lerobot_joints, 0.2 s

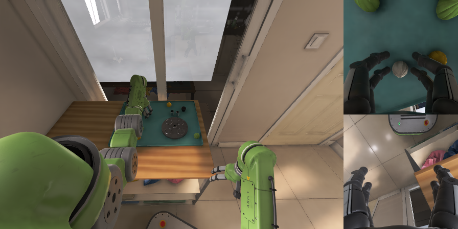R joints -15 -50 92 76 105 164 30, 369 -120 60, 0 0 -100, 0 100 0, 126, tips 18 -74 147, 18 74 147, -18 74 147, -18 -74 147. L joints 28 43 27 30 134 127 13, 595 479 25, -4 1 -100, 7 100 0, 43, tips 18 29 147, 18 -29 146, -18 -29 147, -18 29 147. Torso joints 643. Base. Head 25 46. Camera 106 36 671, 63 29 -72, 42 -91 0
{"right_j1.pos": -15.0, "right_j2.pos": -49.6, "right_j3.pos": 91.8, "right_j4.pos": 76.1, "right_j5.pos": 105.3, "right_j6.pos": 164.5, "right_j7.pos": 30.3, "right_grip.pos": 100, "right_thumb_x.pos": 18.4, "right_thumb_y.pos": -73.8, "right_thumb_z.pos": 146.7, "right_index_x.pos": 18.4, "right_index_y.pos": 73.7, "right_index_z.pos": 146.7, "right_middle_x.pos": -18.4, "right_middle_y.pos": 73.7, "right_middle_z.pos": 146.7, "right_ring_x.pos": -18.4, "right_ring_y.pos": -73.6, "right_ring_z.pos": 146.7, "left_j1.pos": 28.1, "left_j2.pos": 43.0, "left_j3.pos": 26.7, "left_j4.pos": 30.2, "left_j5.pos": 133.8, "left_j6.pos": 126.6, "left_j7.pos": 12.9, "left_grip.pos": 34, "left_thumb_x.pos": 18.4, "left_thumb_y.pos": 29.3, "left_thumb_z.pos": 146.7, "left_index_x.pos": 18.4, "left_index_y.pos": -29.3, "left_index_z.pos": 146.5, "left_middle_x.pos": -18.4, "left_middle_y.pos": -29.5, "left_middle_z.pos": 146.9, "left_ring_x.pos": -18.4, "left_ring_y.pos": 29.5, "left_ring_z.pos": 146.9, "t1.pos": 642.8, "forward.pos": 0.0, "left.pos": 0.0, "turn_left.pos": 0.0, "pan.pos": 25.0, "tilt.pos": 45.8}

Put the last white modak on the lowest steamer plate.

{"right_j1.pos": -15.0, "right_j2.pos": -49.6, "right_j3.pos": 91.8, "right_j4.pos": 76.1, "right_j5.pos": 105.3, "right_j6.pos": 164.5, "right_j7.pos": 30.3, "right_grip.pos": 100, "right_thumb_x.pos": 18.4, "right_thumb_y.pos": -73.8, "right_thumb_z.pos": 146.7, "right_index_x.pos": 18.4, "right_index_y.pos": 73.6, "right_index_z.pos": 146.7, "right_middle_x.pos": -18.4, "right_middle_y.pos": 73.6, "right_middle_z.pos": 146.7, "right_ring_x.pos": -18.4, "right_ring_y.pos": -73.6, "right_ring_z.pos": 146.7, "left_j1.pos": 28.1, "left_j2.pos": 43.0, "left_j3.pos": 26.7, "left_j4.pos": 30.2, "left_j5.pos": 133.8, "left_j6.pos": 126.6, "left_j7.pos": 12.8, "left_grip.pos": 27, "left_thumb_x.pos": 18.4, "left_thumb_y.pos": 23.3, "left_thumb_z.pos": 146.7, "left_index_x.pos": 18.4, "left_index_y.pos": -23.8, "left_index_z.pos": 146.5, "left_middle_x.pos": -18.4, "left_middle_y.pos": -25.0, "left_middle_z.pos": 146.9, "left_ring_x.pos": -18.4, "left_ring_y.pos": 25.0, "left_ring_z.pos": 146.9, "t1.pos": 642.8, "forward.pos": 0.0, "left.pos": 0.1, "turn_left.pos": 0.0, "pan.pos": 24.9, "tilt.pos": 45.8}
